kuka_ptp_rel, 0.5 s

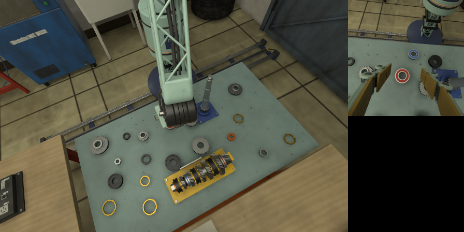R joints 21 50 96 -8 61 -11, 644 -276 901, -47 5 -88, 8 100 1, 86. Torso joints 153. Camera 1006 -376 1618, -42 14 -90, 45 89 -7

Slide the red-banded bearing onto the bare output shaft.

PTP_REL {A1 0.35, A2 6.51, A3 -3.57, A4 -0.84, A5 0.93, A6 0.90}
